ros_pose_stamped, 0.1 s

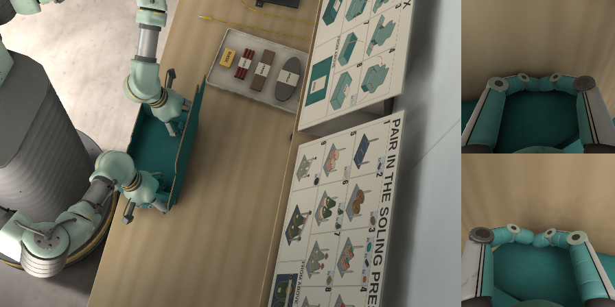R 529 -21 8, 41 2 -91, -82 44 -36, 11, tips 0 -15 130, 0 -1 131, -21 12 131. L 505 238 6, 41 15 -90, 70 59 41, 4, tips 0 7 133, 3 -1 134, -17 -9 128. Base. Camera 804 -391 1593, -8 34 -94, 94 33 4
right_pose: {position: {x: 0.5292, y: -0.0211, z: 0.0081}, orientation: {x: -0.519, y: 0.829, z: -0.104, w: 0.181}}
right_gripper: {position: 0.0111}
right_thumb: {thumb_x: 0.0000, thumb_y: -0.0155, thumb_z: 0.1303}
right_index: {index_x: 0.0001, index_y: -0.0009, index_z: 0.1309}
right_middle: {middle_x: -0.0209, middle_y: 0.0123, middle_z: 0.1305}
left_pose: {position: {x: 0.5051, y: 0.2382, z: 0.0060}, orientation: {x: 0.425, y: 0.878, z: 0.159, w: 0.155}}
left_gripper: {position: 0.0040}
left_thumb: {thumb_x: 0.0000, thumb_y: 0.0074, thumb_z: 0.1332}
left_index: {index_x: 0.0032, index_y: -0.0013, index_z: 0.1340}
left_middle: {middle_x: -0.0170, middle_y: -0.0086, middle_z: 0.1284}
base: {forward: 0.0000, left: 0.0000, turn_left: 0.000}

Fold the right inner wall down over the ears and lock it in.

right_pose: {position: {x: 0.5405, y: -0.0422, z: 0.0049}, orientation: {x: -0.523, y: 0.824, z: -0.102, w: 0.191}}
right_gripper: {position: 0.0159}
right_thumb: {thumb_x: 0.0000, thumb_y: -0.0152, thumb_z: 0.1300}
right_index: {index_x: -0.0039, index_y: -0.0004, index_z: 0.1277}
right_middle: {middle_x: -0.0214, middle_y: 0.0124, middle_z: 0.1307}
left_pose: {position: {x: 0.5164, y: 0.2182, z: 0.0035}, orientation: {x: 0.425, y: 0.877, z: 0.159, w: 0.158}}
left_gripper: {position: 0.0075}
left_thumb: {thumb_x: 0.0000, thumb_y: -0.0086, thumb_z: 0.1199}
left_index: {index_x: -0.0201, index_y: 0.0115, index_z: 0.1107}
left_middle: {middle_x: -0.0031, middle_y: -0.0016, middle_z: 0.1198}
base: {forward: 0.0000, left: 0.0001, turn_left: 0.001}
